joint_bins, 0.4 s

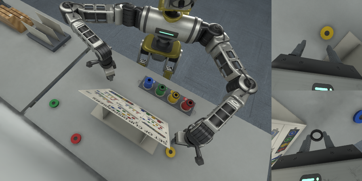R joints 105 67 -105 129 -87 86 -70, 339 -252 87, 1 -1 -100, -76 -65 0, 41. L joints 87 35 -88 70 -99 83 -136, 585 230 66, 16 2 -99, 14 -99 0, 72. Torso joints 334. Base. Camera 669 -12 744, -40 -9 -91, -30 95 4

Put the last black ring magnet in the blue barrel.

134 64 139 138 145 121 199 72 127 94 128 77 124 118 104 166 128 128 128 128
